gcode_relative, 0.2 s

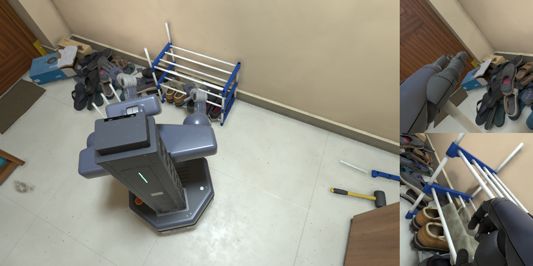R 538 -201 354, 31 11 -94, 90 28 33, 20, tips 17 22 107, 17 71 108, 6 44 74, -10 41 66, -22 39 60. L 636 198 510, 39 27 -88, -73 -50 -47, 29, tips 55 -104 74, 27 -143 97, 4 -153 102, -18 -145 97, -40 -123 85. Base. Camera -440 -174 1586, 48 -4 -88, -18 -98 -5

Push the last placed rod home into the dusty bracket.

T1 G91 G1 X0.0 Y0.0 Z0.0 A0.0 B0.0 C0.0 S20.1
T2 G91 G1 X0.5 Y-0.1 Z-8.2 A0.0 B0.0 C0.0 S29.4
